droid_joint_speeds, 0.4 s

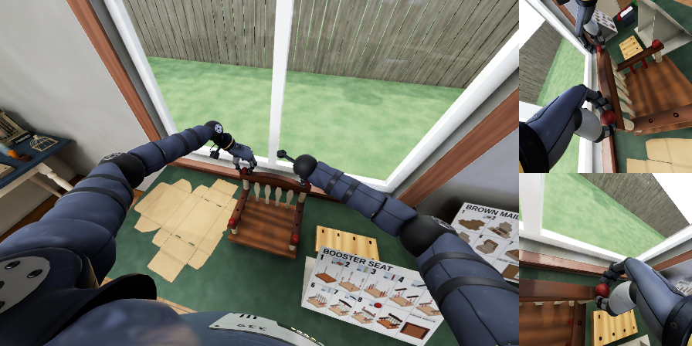R joints 58 15 -76 81 22 -89 90, 609 -59 297, 1 0 -100, 89 -46 1, 26, tips 16 26 124, 23 67 125, 5 68 124, -10 43 56, -22 42 51. L joints 63 38 -74 62 106 -61 -67, 613 212 294, 0 0 -100, -23 97 0, 27, tips 15 -25 125, 23 -68 125, 6 -67 125, -10 -43 56, -22 -42 51. Torso joints 930. Base. Head 14 49. Camera 126 20 878, 63 16 -76, 25 -97 0

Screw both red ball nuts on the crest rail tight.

[0.12, 0.43, -0.17, 0.24, 0.45, 1.04, -1.24, 0.73, 0.000, 0.000, 0.000, 0.000, 0.000, 0.000, 0.000, -0.001, 0.000, 0.000, 0.000, 0.000, 0.000, 0.000, 0.000, 0.09, 0.33, -0.40, 0.75, -1.01, 0.83, 2.25, 0.67, -0.001, 0.005, 0.000, 0.000, 0.000, 0.000, 0.000, 0.000, 0.000, 0.000, 0.006, 0.005, 0.000, 0.000, 0.004, -0.002, 0.000, 0.000, 0.000, 0.00, 0.00]
